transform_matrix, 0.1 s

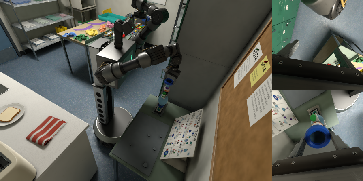R 497 42 1101, 0 0 -100, -94 34 0, 74. L 75 380 1362, -6 14 -99, -99 -12 4, 110. Base. Camera 484 -893 1807, -19 69 -69, 93 35 9
right matrix: -0.337 -0.942 0.002 0.497 -0.942 0.337 0.000 0.042 -0.001 -0.001 -1.000 1.101; gripper: 0.074
left matrix: 0.108 -0.992 -0.057 0.075 -0.983 -0.116 0.145 0.380 -0.150 0.041 -0.988 1.362; gripper: 0.110
base: 0.000 0.000 0.000

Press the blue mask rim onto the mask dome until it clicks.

right matrix: -0.337 -0.941 0.002 0.497 -0.941 0.337 0.000 0.043 -0.001 -0.002 -1.000 1.090; gripper: 0.064
left matrix: 0.108 -0.992 -0.057 0.075 -0.983 -0.116 0.145 0.380 -0.150 0.041 -0.988 1.361
